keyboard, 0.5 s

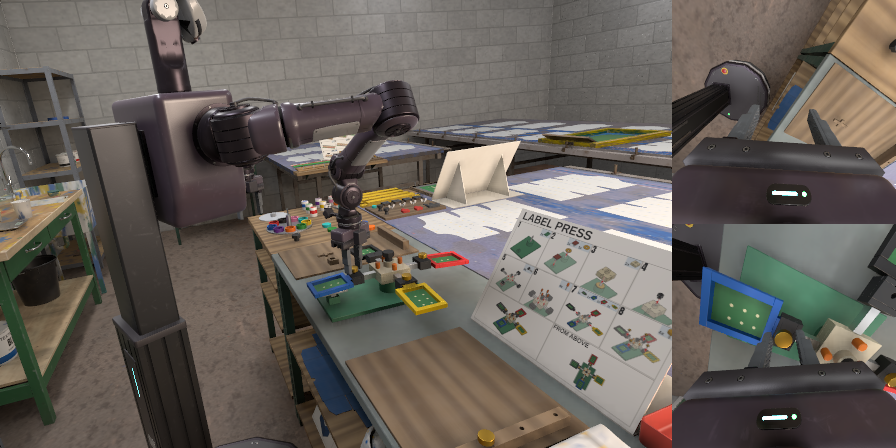R 6 470 1104, 0 100 0, 69 0 73, 33. L -327 363 1397, 0 100 0, 70 0 72, 70. Base. Camera 575, -3 29 96, 100 9 0

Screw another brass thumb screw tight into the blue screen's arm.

R> a1 s1 q25 x19
